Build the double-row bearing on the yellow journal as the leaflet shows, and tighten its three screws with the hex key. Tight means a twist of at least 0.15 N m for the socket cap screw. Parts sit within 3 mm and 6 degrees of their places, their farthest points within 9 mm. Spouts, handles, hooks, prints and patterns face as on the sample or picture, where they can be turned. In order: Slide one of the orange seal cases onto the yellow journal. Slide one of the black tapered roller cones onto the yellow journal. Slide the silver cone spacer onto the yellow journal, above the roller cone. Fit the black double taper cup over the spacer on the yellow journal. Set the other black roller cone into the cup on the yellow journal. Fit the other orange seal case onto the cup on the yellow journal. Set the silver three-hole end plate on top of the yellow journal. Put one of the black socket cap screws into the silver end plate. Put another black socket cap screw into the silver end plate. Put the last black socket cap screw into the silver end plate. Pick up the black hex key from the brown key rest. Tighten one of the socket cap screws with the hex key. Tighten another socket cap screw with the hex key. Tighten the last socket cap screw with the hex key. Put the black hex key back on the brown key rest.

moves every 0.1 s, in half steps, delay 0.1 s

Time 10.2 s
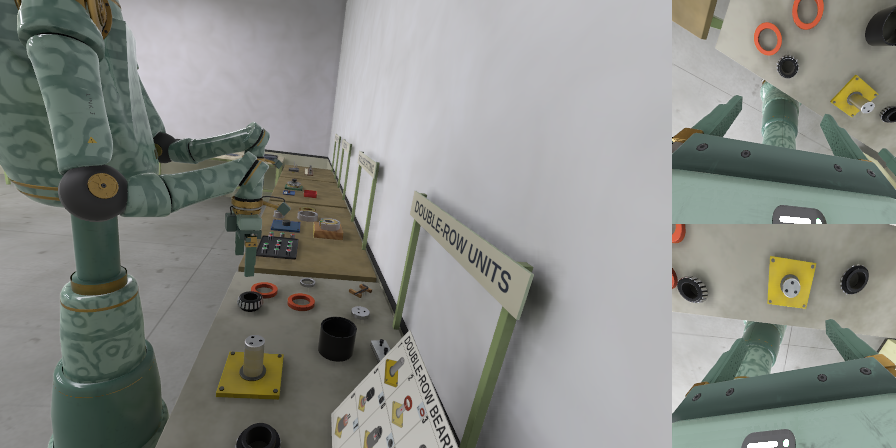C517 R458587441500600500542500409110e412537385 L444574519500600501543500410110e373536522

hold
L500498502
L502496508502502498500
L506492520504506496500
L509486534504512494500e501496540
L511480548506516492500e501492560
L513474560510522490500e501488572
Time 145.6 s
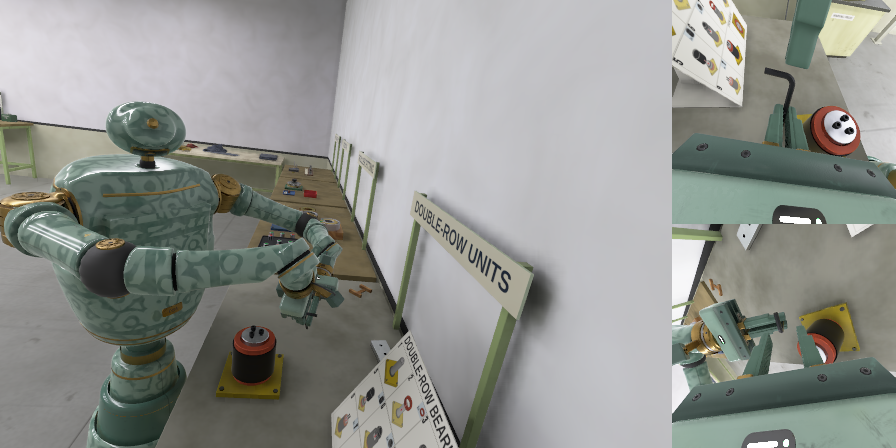C517 R498608429511582556484557420035e421567380 L500620435486558419402501518005e488593549

R502532528
R502528526
R500516516
hold
R498500500
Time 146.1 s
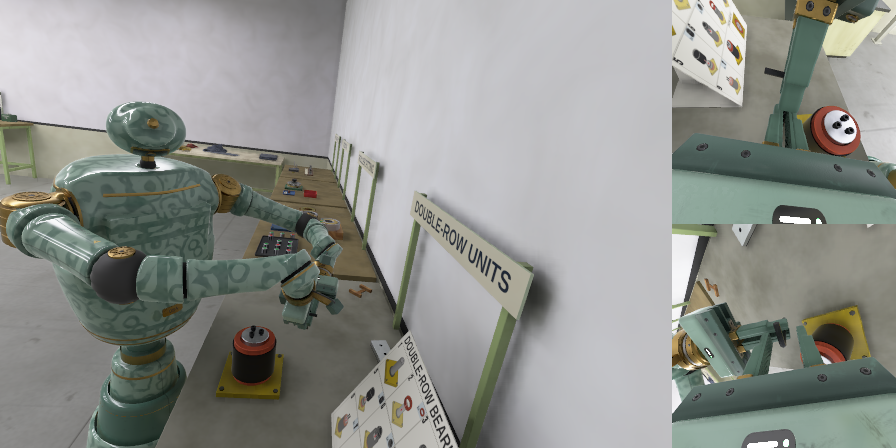C517 R498615435511582556484557420035e422571383 L500620435486557419402501518005e488593549

hold
R500500500500500500465
hold
hold
hold
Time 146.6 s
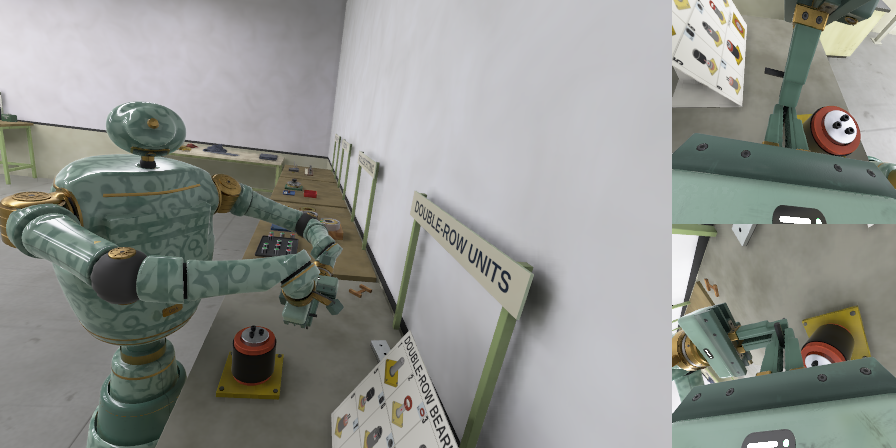C517 R498615435511582556484557420005e423571383 L500620435486557419402501518005e488593549

hold
hold
L500498500500500500524
hold
hold
L498500502
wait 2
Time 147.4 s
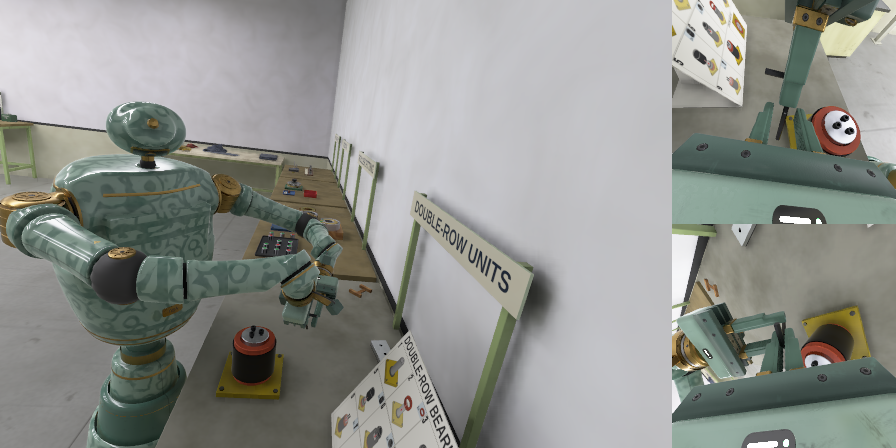C517 R498615435511582556484557420005e422571383 L500620435486558419402501518029e488593549

hold
L502488516
L505476534
L513466558
R496498502498498500500 L523464576
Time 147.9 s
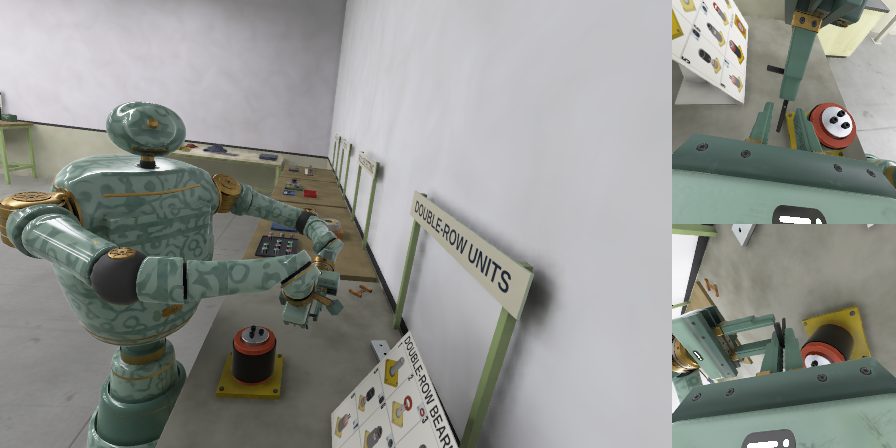C517 R498615435511582556484557420005e423571383 L501616442486558419402501518029e486590555

R486496504494490500500 L531468587
R476494506488478502500 L535476587
R468492505484472502500 L531484571
R466490507480468502500 L523488550
R464488505480466500500 L512492524
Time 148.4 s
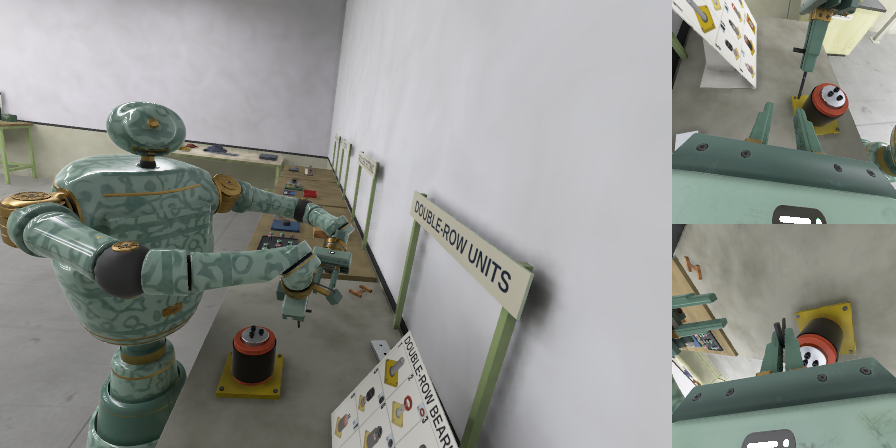C517 R493614436502587549497549413005e423568384 L509610460486557419402501518029e482584567

R466486505480466500500 L502498508
R466488505480466498500 L498498500
R468488505482468496500
R468488505482468496500
R468486505482466496500
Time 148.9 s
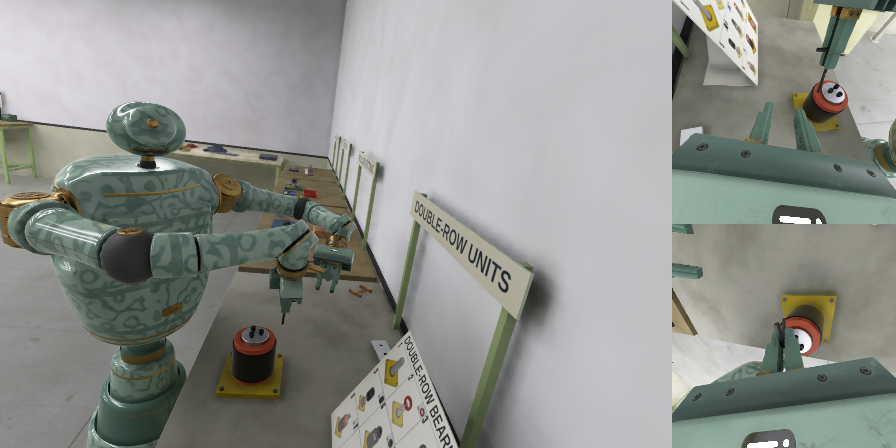C517 R485611437492594532525533409005e424563386 L510610462486557419402501518029e481583569

R468486505482466494500e500472504
R468488507482466492500
R468490505482468492500
R468490505484468490500
R470494508484466490500
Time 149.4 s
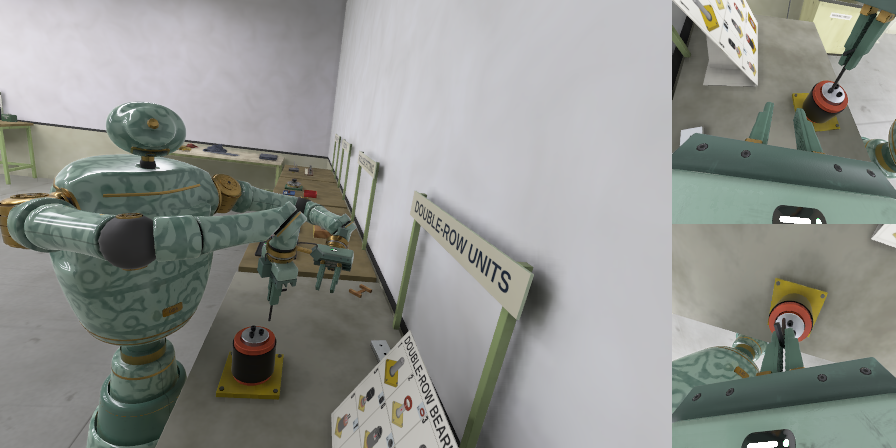C517 R476608439491599513554516417005e424557387 L510610462486557419402501518029e481583569

R472498508486466488500
R474506506488470490500
R480510504490474490500
R488508504494484494500
hold
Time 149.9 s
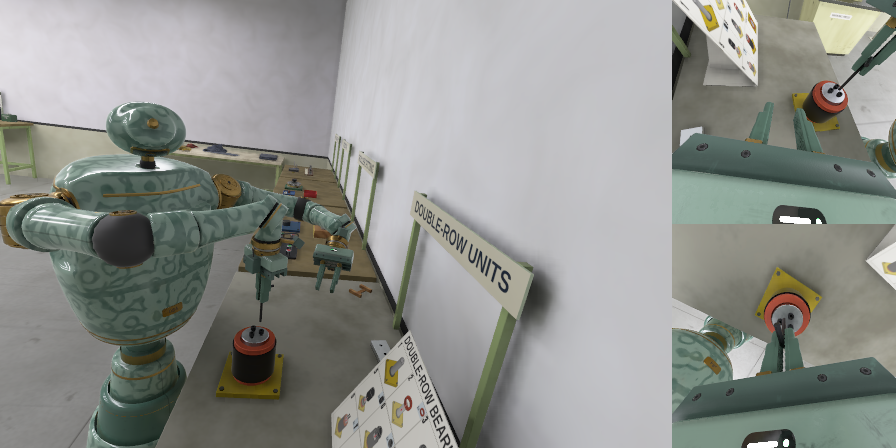C517 R470610440500600501575500434005e423555385 L510610462486557419402501518029e481583569

hold
hold
R500500498498458500500
R500502496498412500500
R500502496500392500500
R500502496500392500500
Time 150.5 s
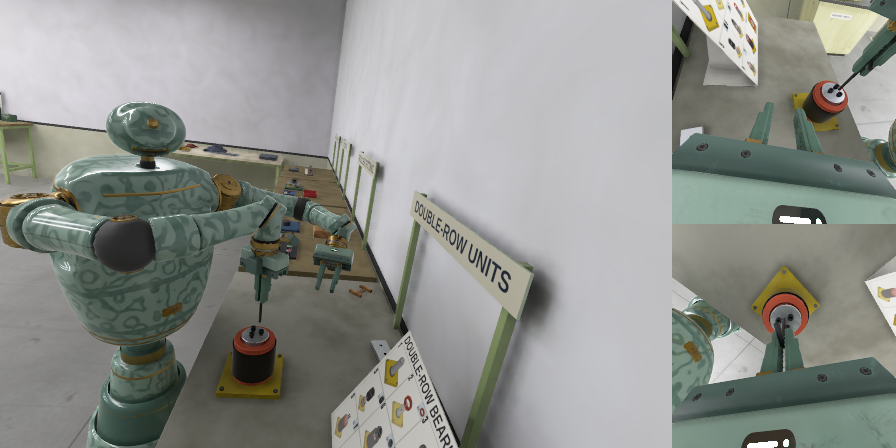C517 R470610440499600500595500469005e423561385 L510610462486557419402501518029e481583569

R502502496500392498500
R502502498500392498500e504552506
R502502498500392500500
R500502496500392500500
R500502496500392500500
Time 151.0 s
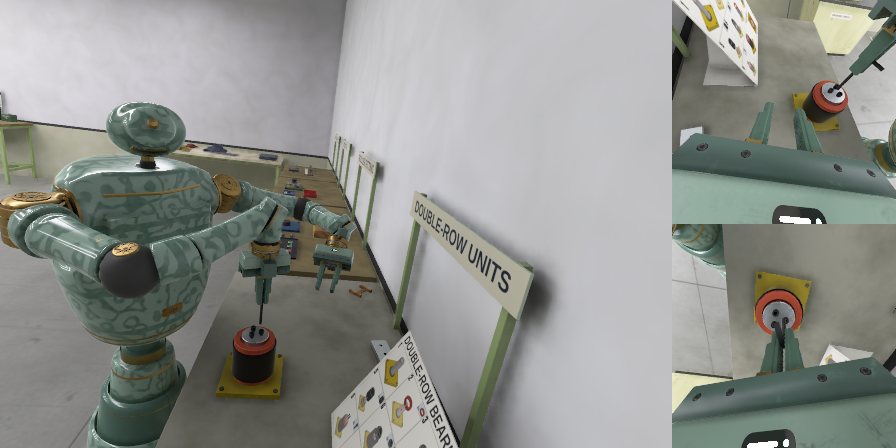C517 R471611439499600500578500562005e424572386 L510610462486558419402501518029e481583569

R502502496500392498500
R502502498500392498500e500526508
R502502498500392500500e500512504
R502500498500392500500e500504502
R502502498500390500500e500502500
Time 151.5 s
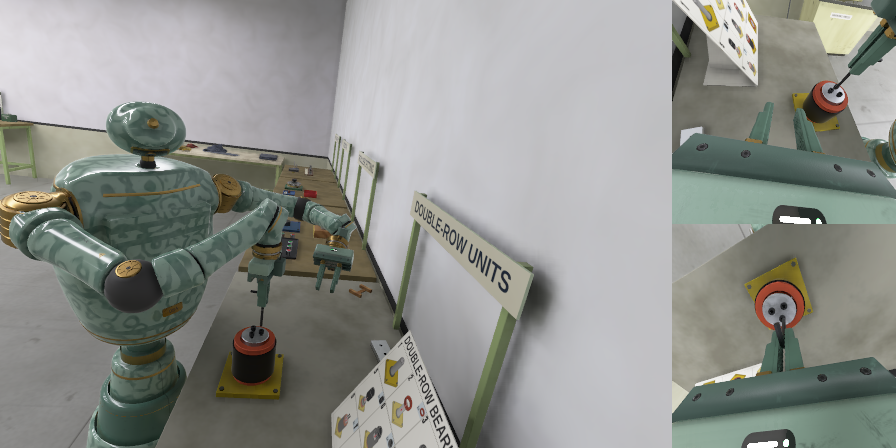C517 R472611438499600500491500600005e424578388 L510610462486558419402501518029e481583569

R502502498500390498500e500502500
R500502498500392498500e500502498
R500500498500392500500
R498500500500392500500
R498500502500392500500
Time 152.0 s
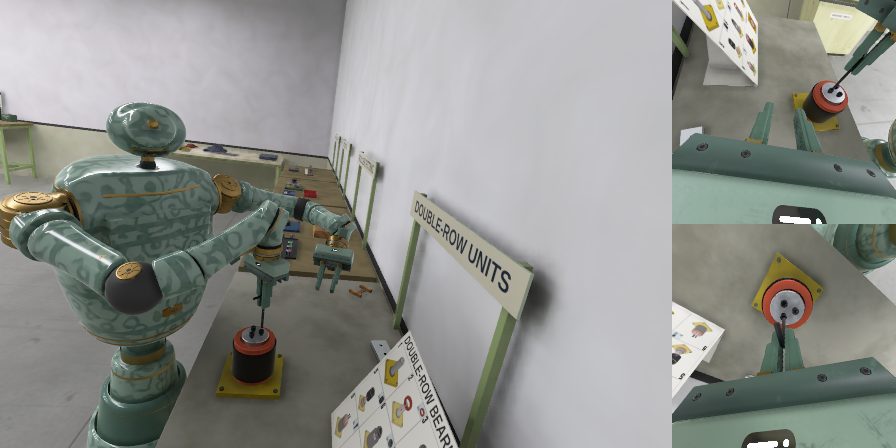C517 R472612438500600500412500547005e424581389 L510610462486557419402501518029e481583569

R498500500500398500500
R498500500500434500500
hold
hold
R500498500500500500500
